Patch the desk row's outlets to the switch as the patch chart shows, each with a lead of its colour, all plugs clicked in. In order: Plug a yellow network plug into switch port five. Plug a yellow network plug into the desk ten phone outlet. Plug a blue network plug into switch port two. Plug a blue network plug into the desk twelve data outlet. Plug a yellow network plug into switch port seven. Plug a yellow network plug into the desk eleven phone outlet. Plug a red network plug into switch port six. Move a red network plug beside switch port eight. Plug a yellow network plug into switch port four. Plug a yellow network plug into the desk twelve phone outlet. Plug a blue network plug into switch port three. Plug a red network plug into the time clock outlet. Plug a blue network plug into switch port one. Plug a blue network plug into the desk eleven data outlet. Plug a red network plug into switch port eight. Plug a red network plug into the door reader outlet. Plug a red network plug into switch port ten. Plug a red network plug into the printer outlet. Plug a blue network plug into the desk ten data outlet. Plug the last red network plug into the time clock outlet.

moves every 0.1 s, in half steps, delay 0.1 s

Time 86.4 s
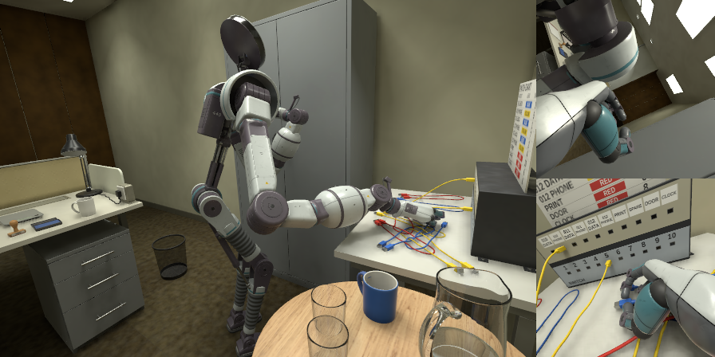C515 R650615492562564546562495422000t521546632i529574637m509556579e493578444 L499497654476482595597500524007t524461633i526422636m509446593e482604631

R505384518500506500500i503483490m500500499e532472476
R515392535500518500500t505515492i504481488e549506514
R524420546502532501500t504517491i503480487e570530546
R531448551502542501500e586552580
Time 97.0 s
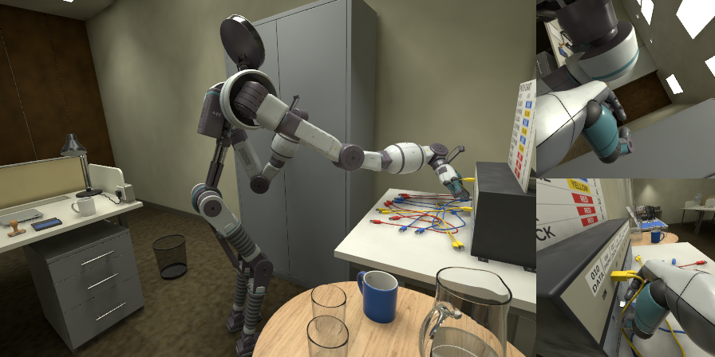C515 R698605510543578455430497429000t520545634i526573637m509556579e584557539 L498497654476482595597500524007t524461633i526422636m509446593e482603631

R499500502
R494500505
R490502508
Rt505517491i503482490m500500499
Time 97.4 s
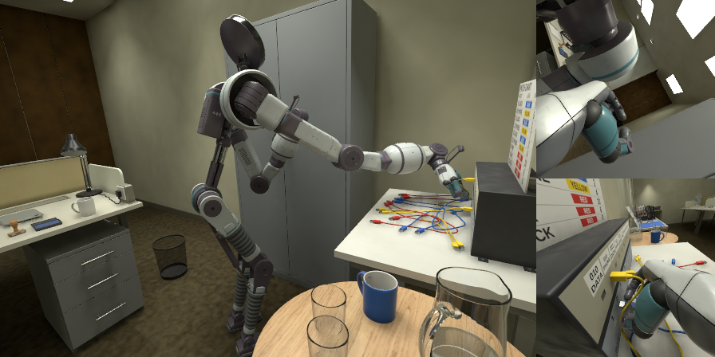C515 R697605511543578455430497429000t521545634i528573637m509556579e582559539 L498497654476482595597500524007t524461633i526422636m509446593e482603631

Rt505513493i502486492m500501498
Rt505511494i502488493m500500499
hold
Rm500499501
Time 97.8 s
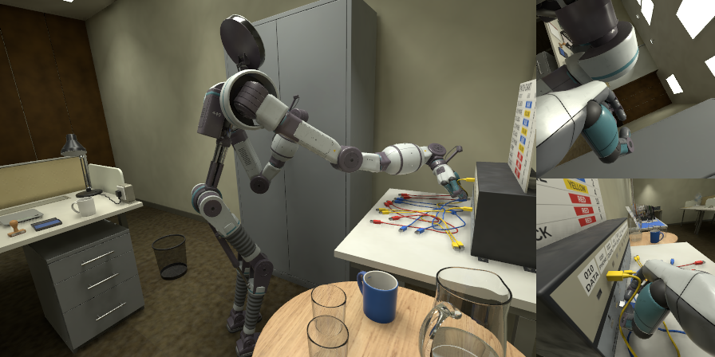C515 R697605511543578455430497429000t522545634i527573637m509556577e582559539 L498497654476482595597500524007t524461633i526422636m509446593e482603631

hold
hold
hold
hold
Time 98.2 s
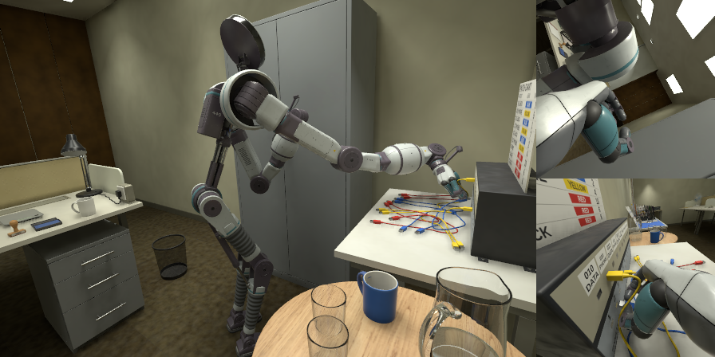C515 R697605511543578455430497429000t523545634i527573637m509556578e582559539 L498497654476482595597500524007t524461633i526422636m509446593e482603631

hold
hold
hold
hold
